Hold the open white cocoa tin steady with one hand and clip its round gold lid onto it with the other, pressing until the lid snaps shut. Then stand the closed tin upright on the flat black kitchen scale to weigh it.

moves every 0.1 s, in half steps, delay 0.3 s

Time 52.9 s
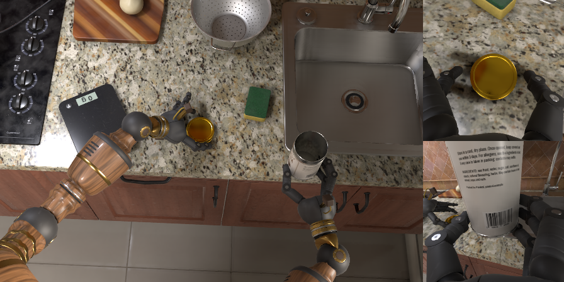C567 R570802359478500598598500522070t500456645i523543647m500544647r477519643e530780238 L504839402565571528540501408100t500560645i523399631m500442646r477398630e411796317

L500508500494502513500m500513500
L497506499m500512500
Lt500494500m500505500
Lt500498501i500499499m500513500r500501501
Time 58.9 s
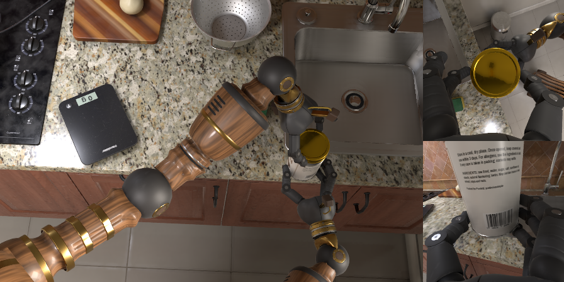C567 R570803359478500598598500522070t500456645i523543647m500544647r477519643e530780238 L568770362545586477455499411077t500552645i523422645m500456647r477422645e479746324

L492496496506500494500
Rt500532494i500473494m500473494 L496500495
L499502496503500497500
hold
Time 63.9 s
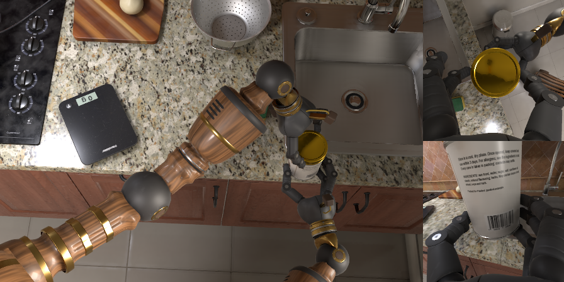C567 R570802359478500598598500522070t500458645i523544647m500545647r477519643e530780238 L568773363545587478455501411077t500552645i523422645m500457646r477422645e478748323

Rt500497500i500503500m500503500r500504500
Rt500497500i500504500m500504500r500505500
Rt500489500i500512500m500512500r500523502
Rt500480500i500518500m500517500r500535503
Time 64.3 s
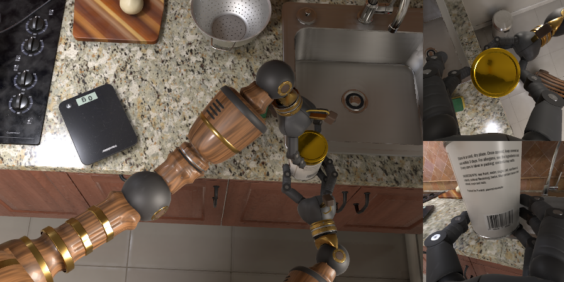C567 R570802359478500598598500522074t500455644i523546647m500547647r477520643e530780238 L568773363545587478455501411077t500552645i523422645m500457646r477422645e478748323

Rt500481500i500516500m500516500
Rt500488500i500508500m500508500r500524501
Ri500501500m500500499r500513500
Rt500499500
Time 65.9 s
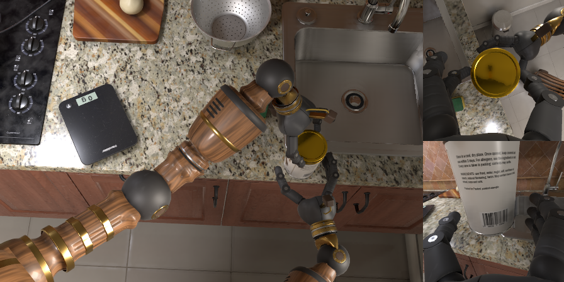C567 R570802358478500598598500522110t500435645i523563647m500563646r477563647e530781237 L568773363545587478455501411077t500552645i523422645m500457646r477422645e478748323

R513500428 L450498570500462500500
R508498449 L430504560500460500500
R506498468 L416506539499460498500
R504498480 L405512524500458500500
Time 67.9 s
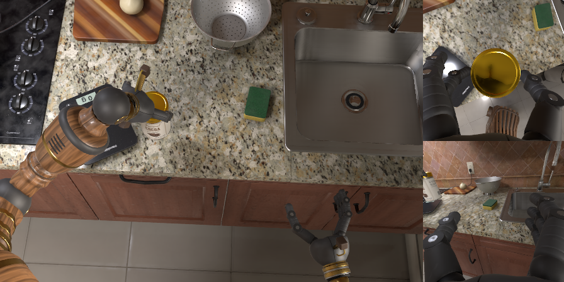C567 R575802335478500598598500522110t500435645i523563647m500563646r477563647e526795219 L471789394522586546590500457077t500552645i523422645m500457646r477422645e394783331

L410514516498462501500
L428516512500474500500
L441526508500488500500
R501498497 L461536505
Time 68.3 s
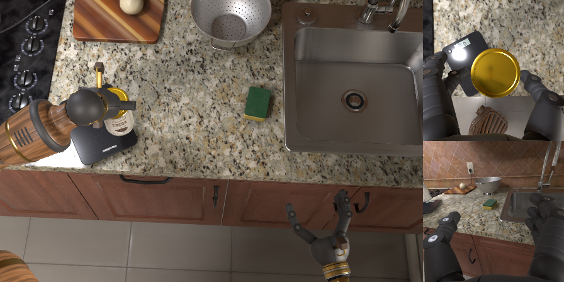C567 R575802335478500598598500522110t500435645i523563647m500563646r477563647e526795219 L446794398503586550600500493077t500552645i523422645m500457646r477422645e369766334

L484536503
R502500499 L498528501
hold
L499500498
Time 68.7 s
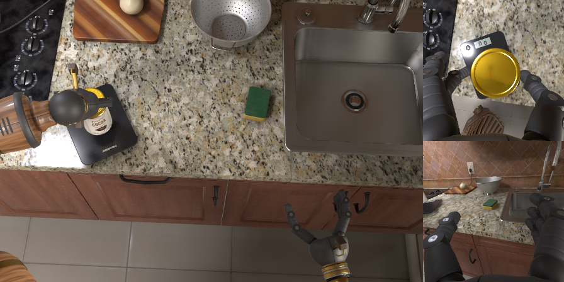C567 R575802335478500598598500522110t500435645i523563647m500563646r477563647e526795219 L432800400497586550600500506077t500552645i523422645m500457646r477422645e356746335

R497498499 L497496497
hold
hold
hold
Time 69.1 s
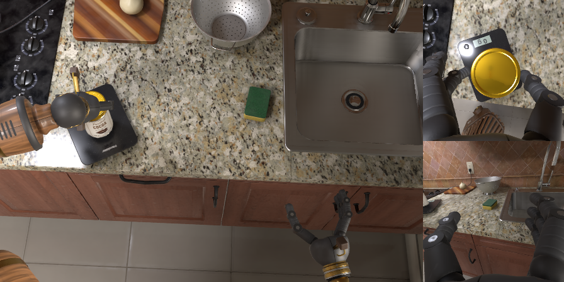C567 R575802335478500598598500522110t500435645i523563647m500563646r477563647e526795219 L432804401498587550600500505077t500552645i523422645m500457646r477422645e357750334

hold
hold
hold
hold
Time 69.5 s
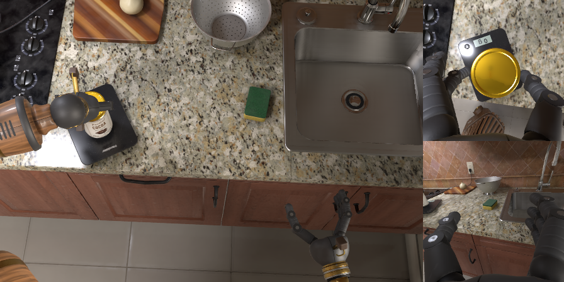C567 R575802335478500598598500522110t500435645i523563647m500563646r477563647e526795219 L432804401497587550600500505077t500552645i523422645m500457646r477422645e356749334

hold
L499508498
L499518498
L499520498
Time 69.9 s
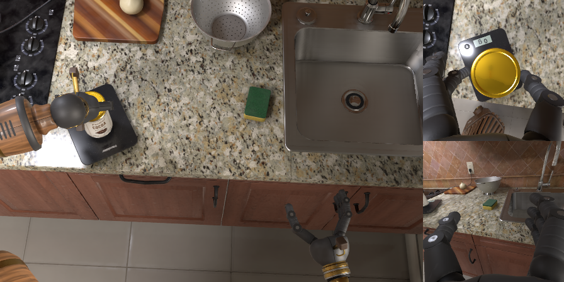C567 R575802335478500598598500522110t500435645i523563647m500563646r477563647e526795219 L432804401497587550600500505077t500552645i523422645m500457646r477422645e356749334

L500516500t500479499m500531494
L500508500t500493500m500511499
L501502497t500501500m500499500
Lt500502500m500498500
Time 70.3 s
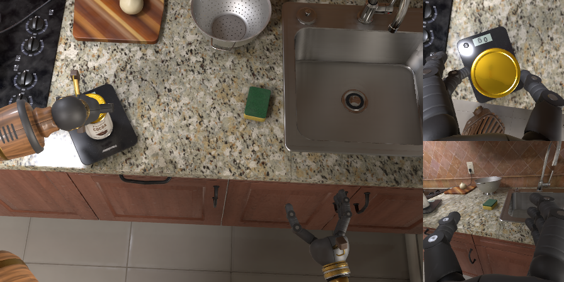C567 R575802335478500598598500522110t500435645i523563647m500563646r477563647e526795219 L432807401497587550600500505077t500552645i523422645m500457646r477422645e357754332

L499500498t500503500m500497500
Lt500504500m500497500
Lt500515500i500488494m500482500r500488494
Lt500515500i500486492m500483500r500486492
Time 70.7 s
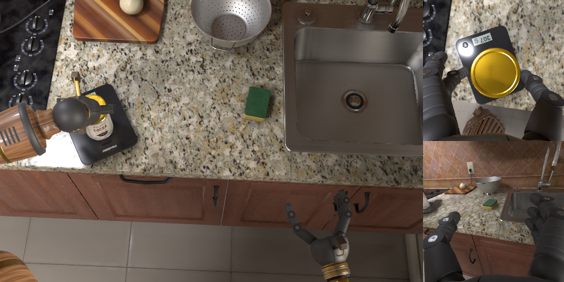C567 R575802335478500598598500522110t500435645i523563647m500563646r477563647e526795219 L432809401497587550600500505081t500554645i523422645m500454646r477422645e358756332

Lt500510500i500486492m500487500r500486492
L500500500t500501500i500487491r500489492
Lt500496500i500489492r500489491
L500500500t500497500i500491493r500491492
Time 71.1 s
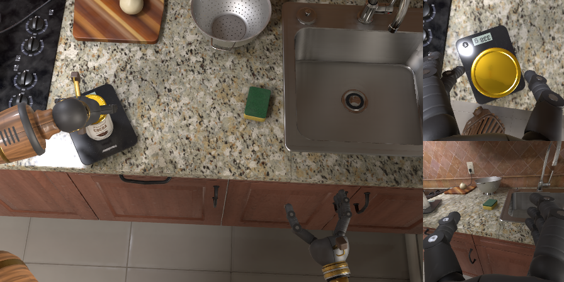C567 R575802335478500598598500522110t500435645i523563647m500563646r477563647e526795219 L432809401497587550600500505105t500565645i523414641m500441647r477414641e357756332

Li500494495
Lr500496497
Lr500499499
L500490500t500502500m500497500r500499500
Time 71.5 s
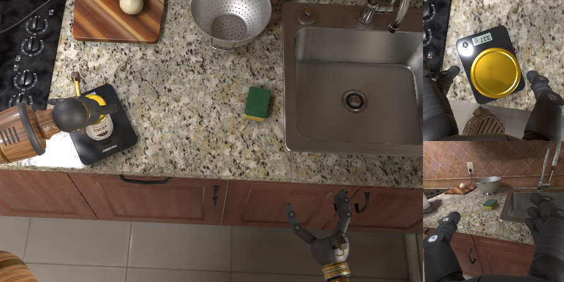C567 R575802335478500598598500522110t500435645i523563647m500563646r477563647e526795219 L432809401497587550600500505110t500565645i523401632m500437647r477401632e358756332

L500474500
L499452503m500498500
L499428509
L498416520
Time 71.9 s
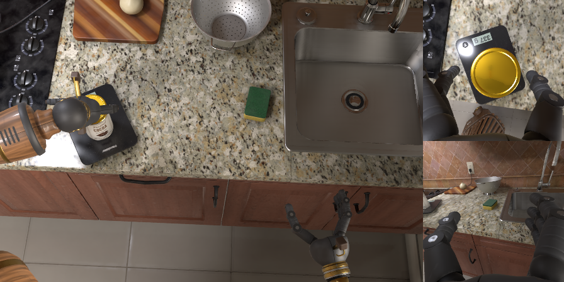C567 R575802335478500598598500522110t500435645i523563647m500563646r477563647e526795219 L432808401497587550600500505110t500565645i523398630m500437647r477398629e357755332

L499416528
L500430530
L498450524
L498472513
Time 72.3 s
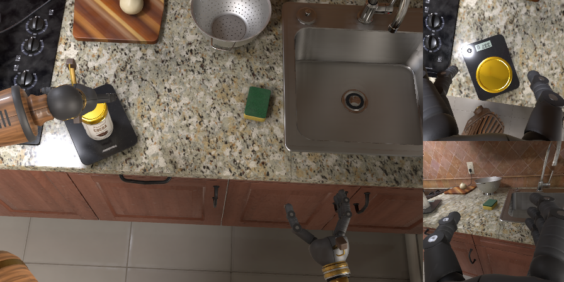C567 R575802335478500598598500522110t500435645i523563647m500563646r477563647e526795219 L432795403497586550600500505115t500567645i523398629m500434647r477397629e356738338

L498488505
L500496500
hold
hold
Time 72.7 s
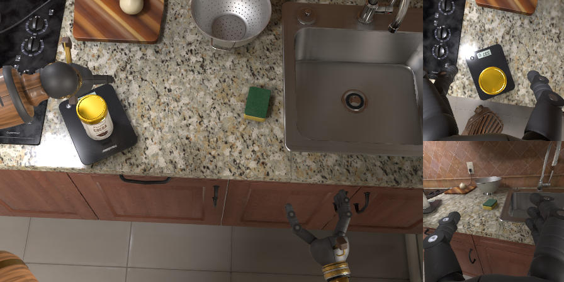C567 R575802335478500598598500522110t500435645i523563647m500563646r477563647e526795219 L432783408497587550600500505115t500567645i523398629m500434647r477397629e357733339

hold
hold
hold
hold
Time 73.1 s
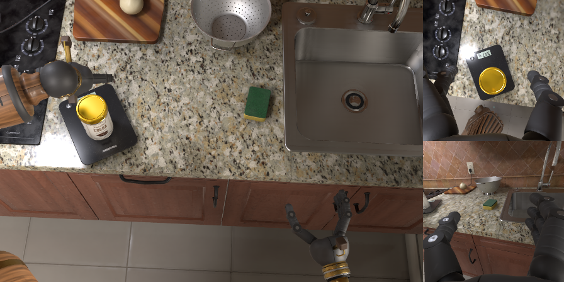C567 R575802335478500598598500522110t500435645i523563647m500563646r477563647e526795219 L432783408497587550600500505115t500567645i523398629m500434647r477397629e357734339

hold
hold
hold
hold
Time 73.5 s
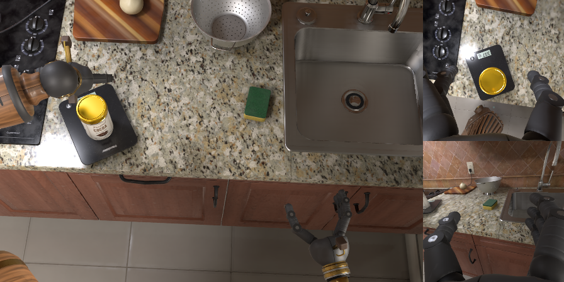C567 R575802335478500598598500522110t500435645i523563647m500563646r477563647e526795219 L432783408497587550600500505115t500567645i523398629m500434647r477397629e357734339

hold
hold
hold
hold
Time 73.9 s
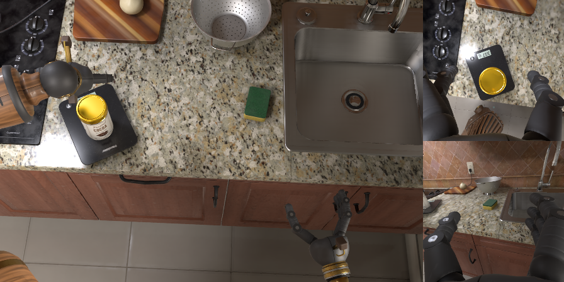C567 R575802335478500598598500522110t500435645i523563647m500563646r477563647e526795219 L432783408497587550600500505115t500567645i523398629m500434647r477397629e357734339

done
